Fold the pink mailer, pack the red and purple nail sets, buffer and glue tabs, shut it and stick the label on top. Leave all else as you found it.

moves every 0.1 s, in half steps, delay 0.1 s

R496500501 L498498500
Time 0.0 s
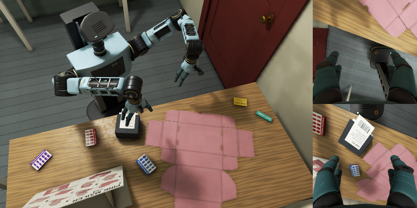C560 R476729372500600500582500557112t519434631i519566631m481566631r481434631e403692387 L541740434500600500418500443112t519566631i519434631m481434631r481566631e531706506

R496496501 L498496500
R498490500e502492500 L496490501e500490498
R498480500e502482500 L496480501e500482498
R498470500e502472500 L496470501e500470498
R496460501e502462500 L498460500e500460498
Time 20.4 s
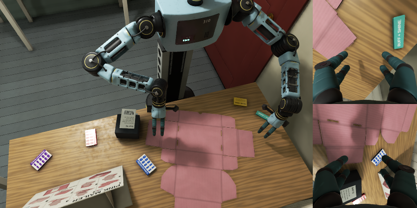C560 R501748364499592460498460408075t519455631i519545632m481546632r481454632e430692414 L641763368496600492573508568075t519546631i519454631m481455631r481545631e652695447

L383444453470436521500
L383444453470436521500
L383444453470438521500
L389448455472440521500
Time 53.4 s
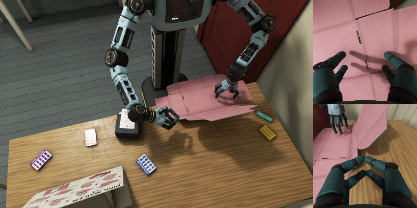C560 R523755376584553510517490402000t519490629i519507628m481510628r481494628e449714442 L598774427500600500600500505085t519550631i519450631m481449631r481551631e640705490

R507524494434456509500t500498501 L425522458
R507524494434456509500 L445532467
R507524494434458509500 L469534482
R507524494436458506500 L491524496
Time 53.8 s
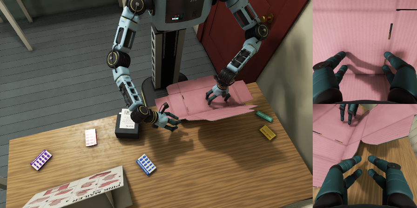C560 R524759374579560509542456420014t519485631i519515631m481515631r481485631e452714440 L585777421500600500597500525085t519550631i519450631m481449631r481551631e631709481

R509524496436456506500e507498496
R516532500436454508500
R524536505436454508500 Li500499501
R532542513438452508500 Lm500499501r500498501
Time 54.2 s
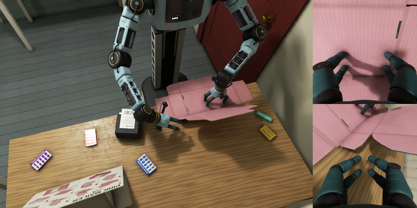C560 R525764373575566504561434456014t519485631i519515631m481515631r481485631e453714440 L584779420500600500597500525085t519551631i519450631m481450631r481552631e629709480

R535542517444454508500 Lt500499501r500497501
R525530513461466507500 L501514504500500500500
hold
R505506503 Li500498500r500496500
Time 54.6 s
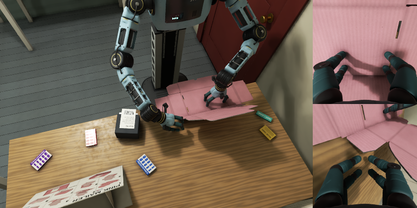C560 R530771376571570501570429496014t519485631i519515631m481515631r481485631e456716441 L584779420500600500597500525085t519551631i519450631m481449631r481552631e629709480

Lt500498500
hold
hold
Lt500498501i500497500
Lr500497501
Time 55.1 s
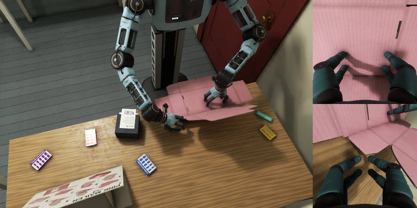C560 R531772376571571501571429500014t519485631i519515631m481515631r481485631e456717441 L584779420500600500597500525085t519551631i519450631m481449631r481550631e629709480

R500498498
hold
Lt500497501
Li500497500m500500499
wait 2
R497508525500498500500
R495516552498496502500
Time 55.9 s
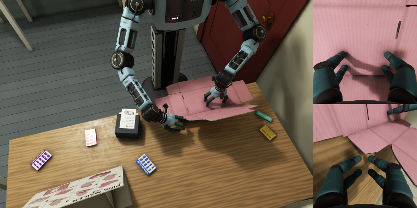C560 R531772376571571501571429500014t519485631i519515631m481515631r481485631e456716441 L584779420500600500597500525085t519551631i519450631m481449631r481550631e629709480

R492522572498494502500 L501514504t499497500i500496500m500500501r500498501
R491520578500492502500
R493514579500490502500
R498506580502488500500 Lr500499500
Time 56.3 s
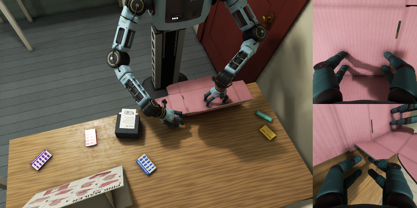C560 R530775385570571502571430503014t519485631i519515631m481515631r481485631e449719446 L584779420500600500597500525084t518550631i519450631m481449631r481550631e629709480

R507502578500484500500 Lt500498500
R521498575502480500500
R536496570500476500500 Li500496499
R549492561502474500500 Lt501498500
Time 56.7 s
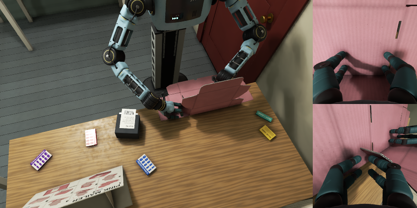C560 R530775399569572508571430508014t519485631i519515631m481515631r481485631e443720451 L584779420500600500597500525084t518550631i519450631m481449631r481550631e629709480

R559492552500480500500e524504488 Lm500500499
R565492541500486500500 Li500499500r500499501
R571496523i500501500 Li500502501
R571500506
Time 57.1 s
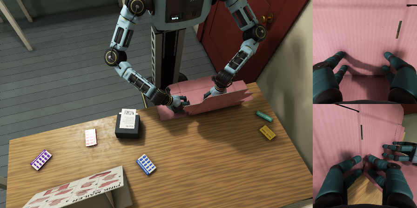C560 R539774408568572516570430517014t519485631i519515631m481514631r481485631e447721450 L584779420500600499597500525087t518550631i519447631m481450631r481551631e629709480

R553500498m500502501 Lt500498501i500503501m500500501
R526500498m500503501
R490494502 Li500504500
R464488506 Lt500499501
